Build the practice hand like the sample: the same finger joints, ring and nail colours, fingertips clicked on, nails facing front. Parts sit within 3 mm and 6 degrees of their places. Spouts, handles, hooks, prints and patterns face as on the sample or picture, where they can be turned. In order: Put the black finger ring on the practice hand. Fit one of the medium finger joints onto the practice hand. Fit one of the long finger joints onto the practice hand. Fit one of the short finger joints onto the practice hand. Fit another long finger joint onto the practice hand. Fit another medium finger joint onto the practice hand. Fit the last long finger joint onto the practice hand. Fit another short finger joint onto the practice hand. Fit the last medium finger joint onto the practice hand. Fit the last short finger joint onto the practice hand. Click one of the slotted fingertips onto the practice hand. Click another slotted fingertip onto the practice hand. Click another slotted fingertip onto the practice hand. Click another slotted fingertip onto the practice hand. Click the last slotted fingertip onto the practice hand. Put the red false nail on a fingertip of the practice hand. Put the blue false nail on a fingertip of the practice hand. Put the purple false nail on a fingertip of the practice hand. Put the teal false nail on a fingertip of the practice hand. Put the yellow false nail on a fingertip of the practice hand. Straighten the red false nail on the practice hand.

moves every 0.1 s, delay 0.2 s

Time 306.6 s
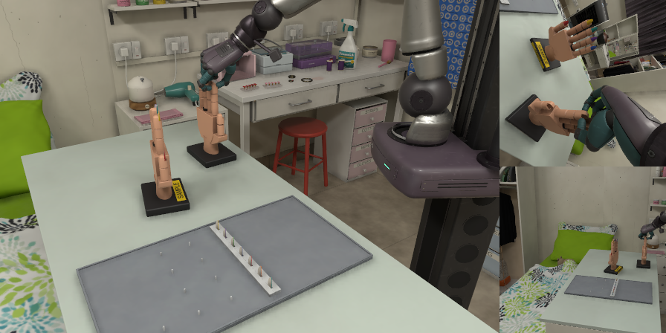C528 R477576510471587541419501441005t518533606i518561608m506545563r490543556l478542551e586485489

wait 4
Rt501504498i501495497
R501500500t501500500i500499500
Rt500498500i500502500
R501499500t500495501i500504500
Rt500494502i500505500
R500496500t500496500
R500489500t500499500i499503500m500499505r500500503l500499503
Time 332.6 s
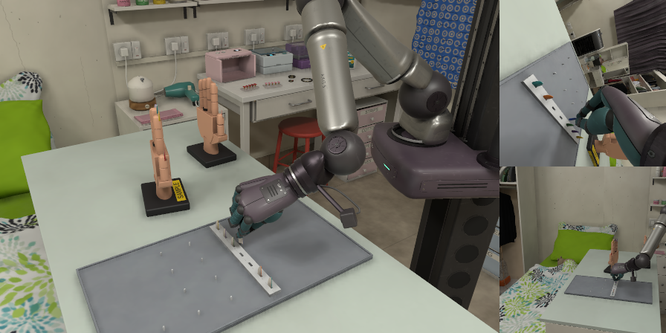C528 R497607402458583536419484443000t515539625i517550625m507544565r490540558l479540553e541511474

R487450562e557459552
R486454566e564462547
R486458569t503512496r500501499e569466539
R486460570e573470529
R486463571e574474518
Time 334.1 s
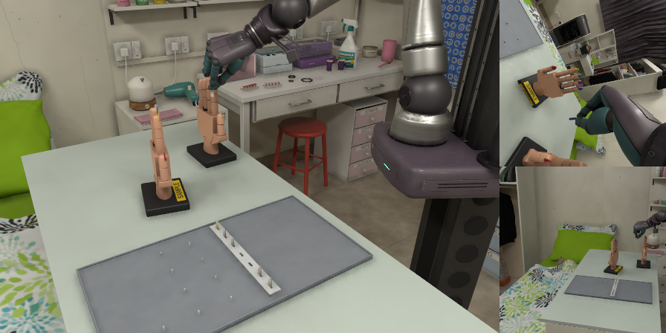C528 R480562481458584536419484443000t515539625i517550625m507545563r490543556l478541551e598490514

R484490579e501545557
R485498572e499542547
R488507561e498536536
R491515544
R495518525
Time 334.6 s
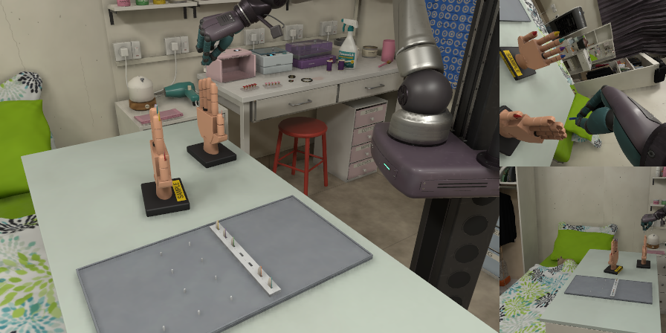C528 R473557512458584535419483443000t515540625i517551625m507545563r490543556l478541551e599508540

R498515511
hold
R501504500
hold
R501500499
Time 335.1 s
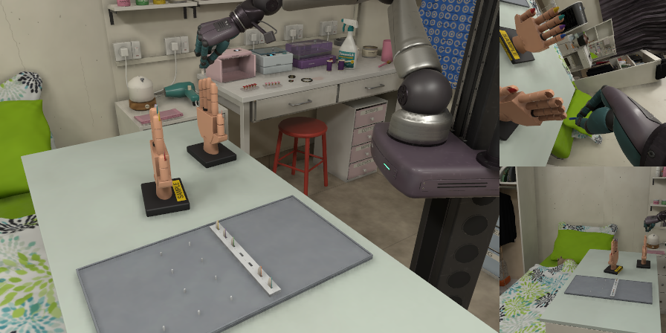C528 R471562524458584536419484443000t515540625i517551625m507545563r490543556l478541551e598515546

hold
hold
hold
R501499499
R501499498
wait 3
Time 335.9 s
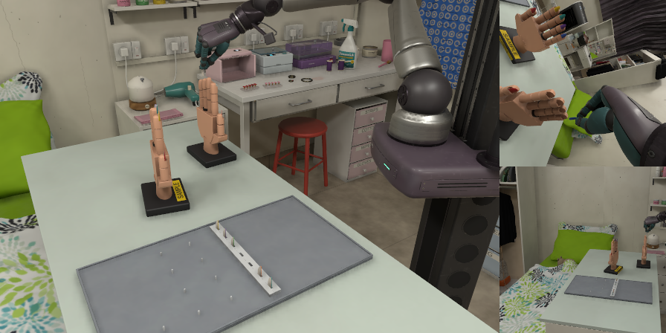C528 R471563524458583536419484443000t515540625i517551625m507545563r490543556l478541551e598514546

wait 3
R502501499498506502500
R502502500496513503500
R502503499494518505500
R502503499494520506500e498450442
R502505499495517506500
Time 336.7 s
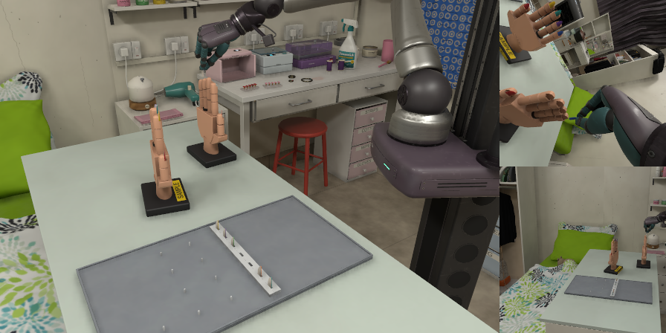C528 R471564524460584537414480453000t515540625i517551625m507545563r490543556l478541551e599507539

R502506499496514505500e492464446
R501508498e491478462
R499508498e491489479
R499510498
R499510499501500499500
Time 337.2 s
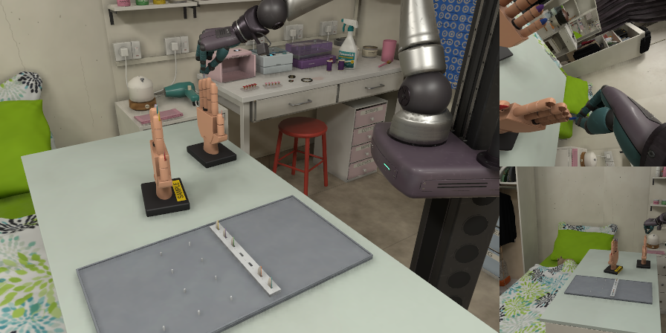C528 R471566523462583540409473470000t515540625i517551625m507545563r490543556l478541551e596493520

R500510499502500497500
R500509499503500495500
R500507500503500496500
R500504500
R501501500
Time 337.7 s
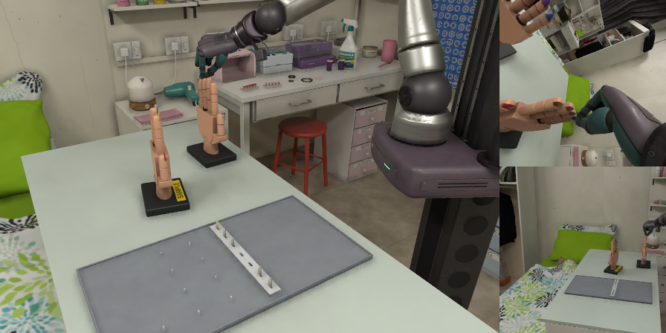C528 R470570523465583542408477470000t515540625i517551626m507545563r490543556l478541551e593494520

R501499500
hold
hold
hold
hold
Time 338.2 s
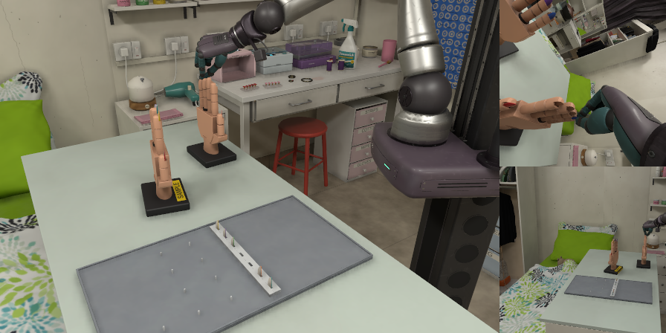C528 R470570523465583543408478469000t515540625i517552626m507545563r490543556l478541551e593493520

Rt502506498i501496499
Rt499500500i500501500
Rt500498500i500502501
Rt500496500i499504501
Rt501491499i499511500m500499503r500499502l500499501
Ri499511498m500499507r500498506l500498505
Rt500496500m500497505r500498506
Ri499503499m500499506r500497504
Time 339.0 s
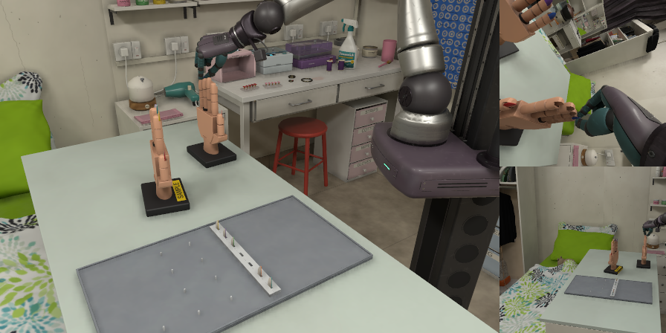C528 R470570523466583543407478469002t515534625i516557626m507544564r490542557l478541551e593493520

Ri500499501m500500505r500500504
Rt500501500i500497501l501500502
Rr500501504
Rm499500502r500500502
Rl500500502
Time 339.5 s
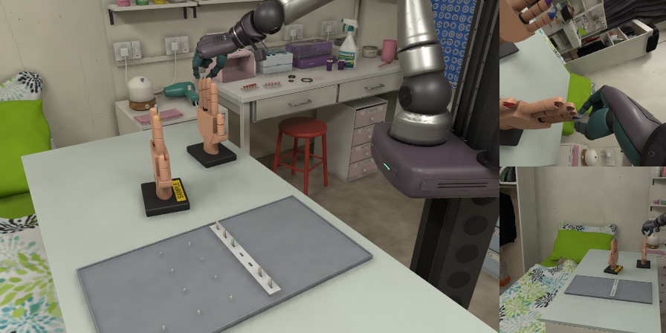C528 R470570523466583543407478469006t515532625i516562625m507543573r490540564l478539556e593493520

hold
Rl500500502
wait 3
R501489499
R501479497
R503471487500499500500
R506471474500498499500
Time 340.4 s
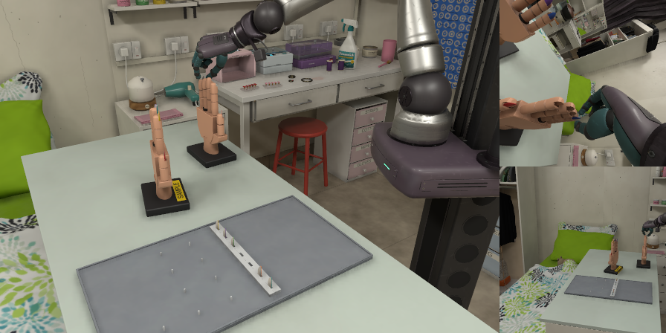C528 R470569523466584543407478469005t515532625i516561625m506543575r490540566l479539559e593493520

R509478455500497499500e510490482
R512487440501496499500e507486471
R514498430501495499500
R515506425501494499500
R515513425501494499500e496487457
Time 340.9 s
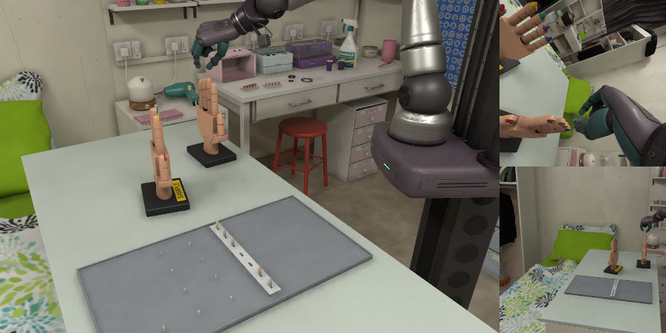C528 R473560508465584542408479466005t515532625i516561625m506543575r490540566l479539559e597489511

R515518425501495499500e492491465
R514521427501495499500e486496477
R514524428500495499500e478500490
R514526429500495499500e469505500
R514528429500495500500e460509505
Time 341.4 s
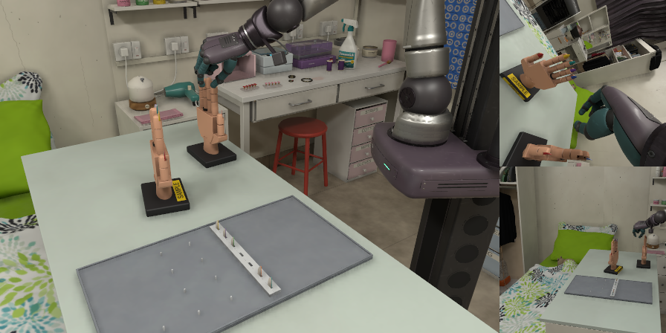C528 R478566478463583541411481459005t515532625i516561625m506543575r490540566l479539559e594485498

R514531430501495500500e451514505
R514533431501495500500e443518501
R514535432501495499500
R513537433501495499500
R513540435500495499500
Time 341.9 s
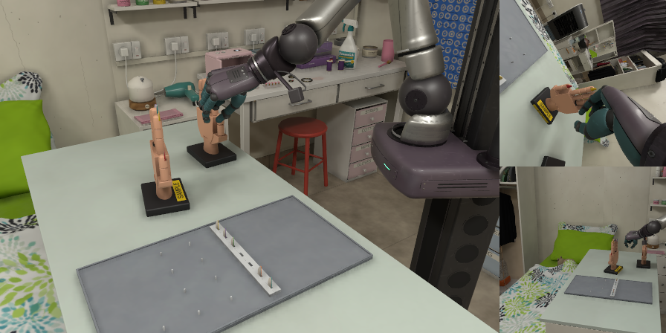C528 R483577452461583539414482453005t515532625i516561625m506543575r490540566l479539559e579489500

R513544437500495500500
R513548441500495500500e438538466
R512552446501496500500e442541463
R509551458501497500500e450540466
R507547471500498500500
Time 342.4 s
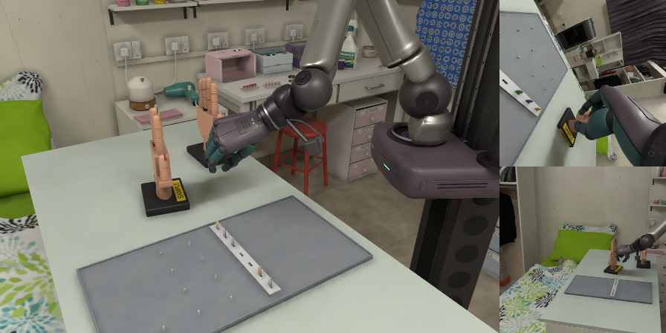C528 R488595423459583537417483447005t515532625i516561625m506543575r490540566l479539559e548504488

R505537484500498500500
R503527493
R502515498
R501507501
hold
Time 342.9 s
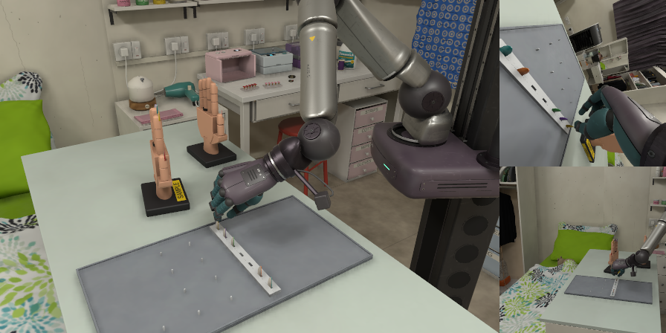C528 R489612413459583537418484445005t515532625i516561625m506543575r490540566l479539559e537515479

R501500501
hold
hold
hold
hold
R501499502
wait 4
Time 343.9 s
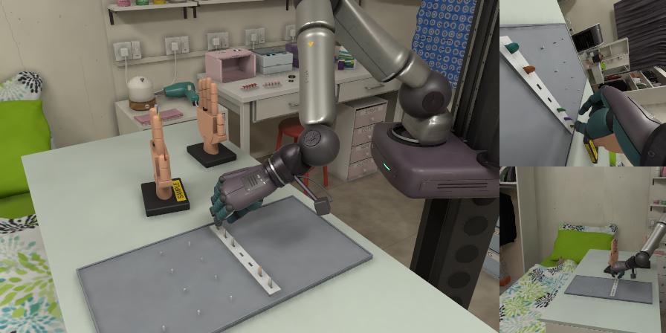C528 R489613414458583536419484444005t515532625i516561625m506543575r490540566l479539559e537515479

hold
hold
R501504501
R501508501500499500500
R501513501
R501513501
R501510501
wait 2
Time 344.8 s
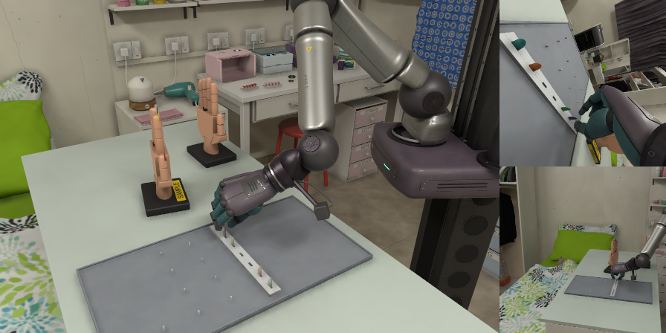C528 R490617414458583536419484444005t515532625i516561625m506543575r490540566l479539559e535517479

Rt500506500i500495500
hold
Rt500506500i500495500
Rt500506500i501495500
Rt500505500i501495500
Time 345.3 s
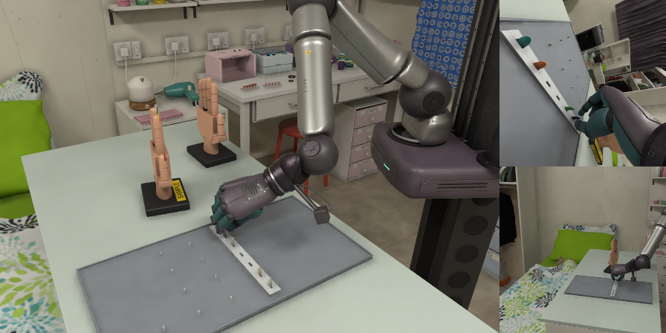C528 R490618414458583536419484444000t515537625i516557626m506543575r490540566l479539559e535518478

Rt500503499i500497499
Rt501507498i501494498m500500499r500500499l500500499
Rt501511496i501490496m501500497r500500497l501500497
hold
Rm500500497r500500497
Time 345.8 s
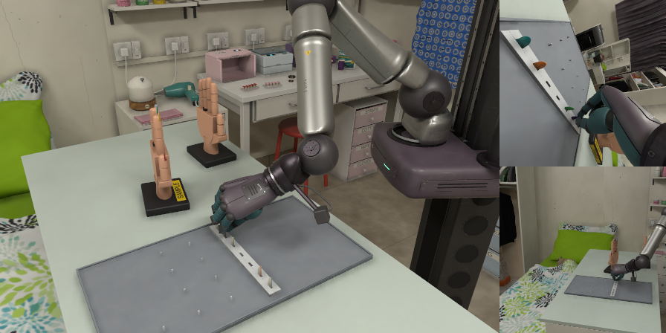C528 R490618414458583536419484444000t515541625i516554626m506543574r490540566l479539559e535518478

Rm500500497r500500497l501500498
R500495501m500500497l500500498
R500488501m500500497r500500497l500500498
R500478503m500500497r500500497l500500498
R501468506e517480513
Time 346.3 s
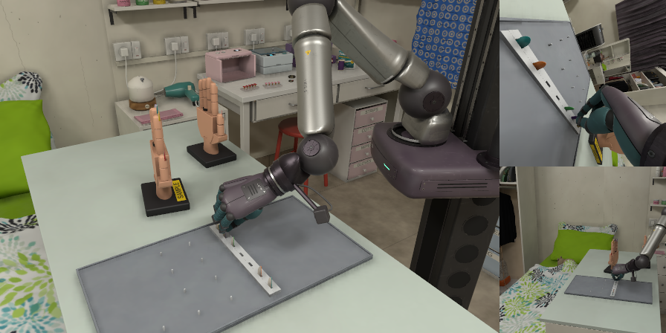C528 R489618414458583536419484444000t515542624i516553626m506543569r490540561l479539555e535518478

R499458514m500500497r500501498l500501498e525472522
R497448526
R495444538m500500497r499501498l500501498
R494443548
R492447555
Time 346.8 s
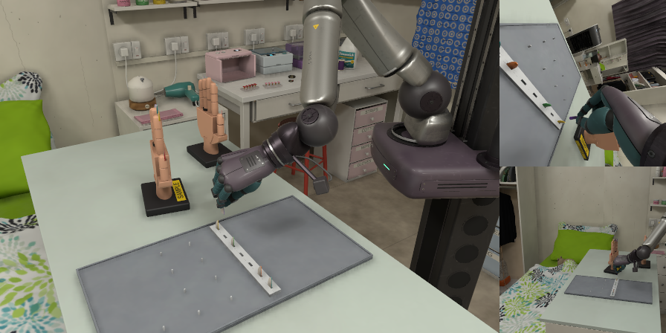C528 R489603418458583536419484444000t515542624i516553626m506543565r491541558l479540552e543509484

R492451561m500501499r500502499l500501499e569464532
R491455564
R491458566
R490461567
R490463568
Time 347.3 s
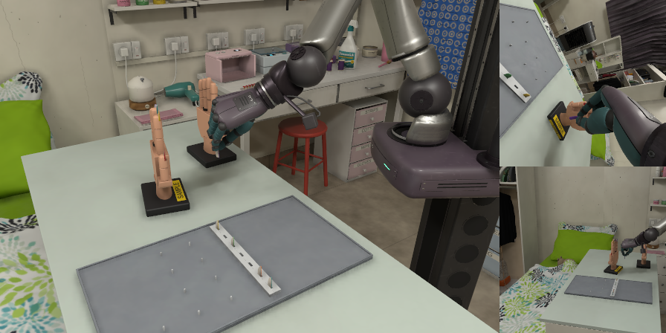C528 R485581444458583536419484444000t515542624i516553626m506544563r490543556l478542551e575490499

R490465569e555486491
R490467569e542494503
R490469570e528504530
R490471572e518516558
R489472574
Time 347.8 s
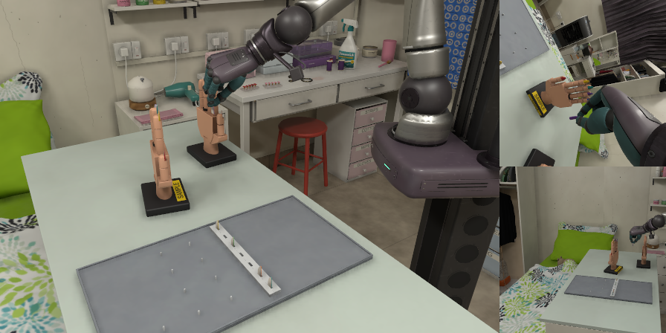C528 R481567471458584536419484444000t515542624i516553626m506544563r490543556l478542551e596485499

R490475576
R490478576
R490483576
R491489570e505542557
R492498560e503537545
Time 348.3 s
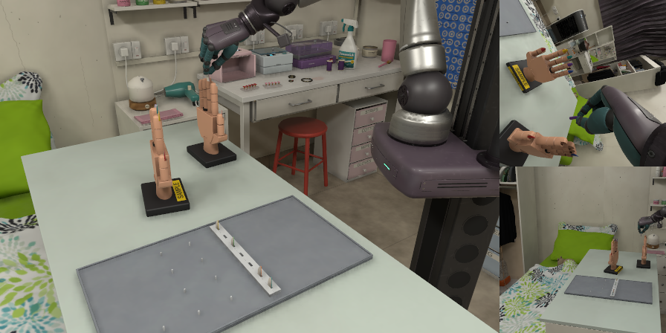C528 R476557501458584536419484444000t515542624i516553626m506544563r490543556l478542551e600498529

R494506545e501528531
R497513527e500516517
R499514513e499507507
Re499502502
R501505500500500500500
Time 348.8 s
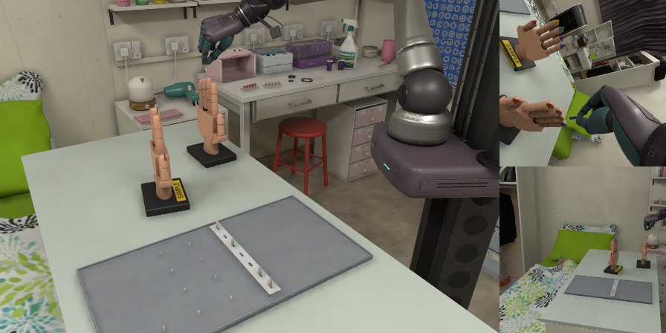C528 R474559519458583536419484444000t515542624i516553626m506544563r490543556l478542551e601509542

R501501499
hold
hold
hold
hold
R501499499
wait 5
R502501499498504504500
R503503499495507507500
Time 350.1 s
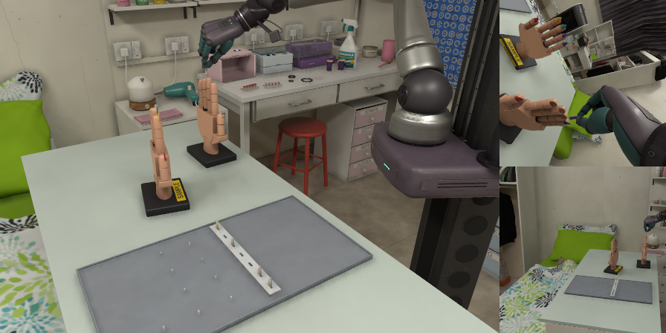C528 R474561519458584536419484444000t515542624i516553626m506544563r490543556l478542551e601509542

R504505499494510510500
R505506498493511511500
R504507498495508508500
R503508497
R501509498
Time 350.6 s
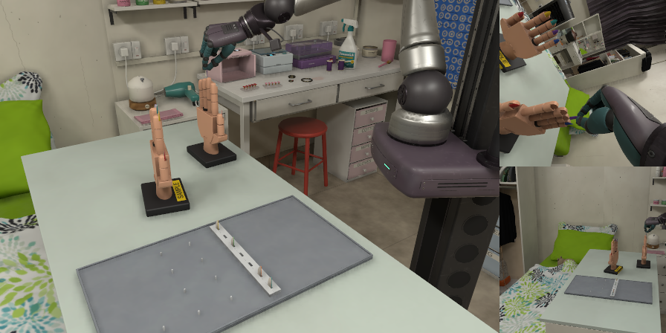C528 R474563518453581535416471455000t515542624i516553626m506544563r490543556l478542551e602495524

R499509500
R499508500500500499500
R499509500501499498500
R500511500502499496500
R500509500502498496500t503509497e502521542
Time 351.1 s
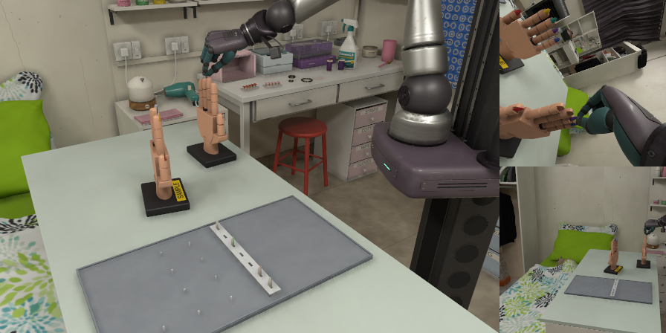C528 R474567518453581535415470456000t514542624i516553626m506544563r490543556l478542551e598489512

R500505500e504521541
Re504516530
R501500502
R501498501
hold
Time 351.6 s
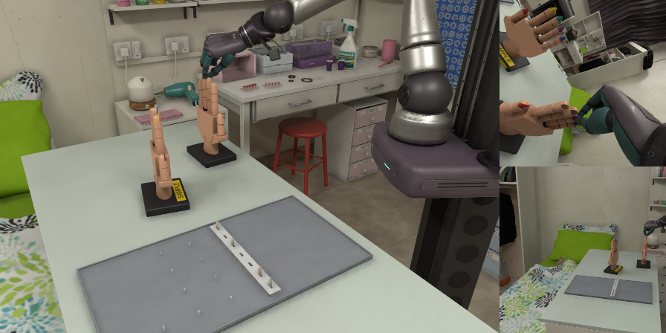C528 R474568518455582536415473454000t514542624i516554626m506544563r490543556l478542551e599495524

hold
hold
hold
Rt501504499i501495499
Rt499500500i500499500
Rt500498500i500502500
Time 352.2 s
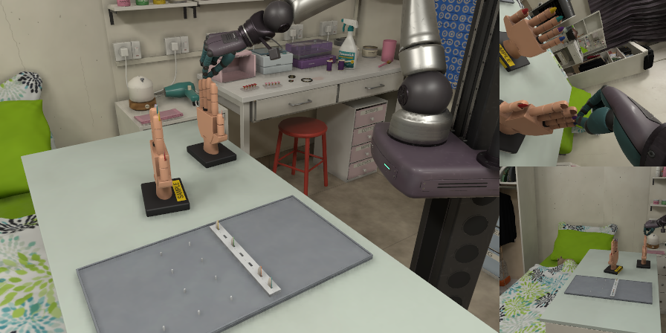C528 R474568518455582536415474454000t515542624i516554626m506544563r490543556l478542551e600496526

Rt500496500i499504500
Rt501492499i499508499m500500502r500499502l500499501
Rt501492500m500499505r500497503l501498505
Rt501495500i500504500m500499504r500498506l500499504
Rt500498500i500501500m500499507r500499504l501498504
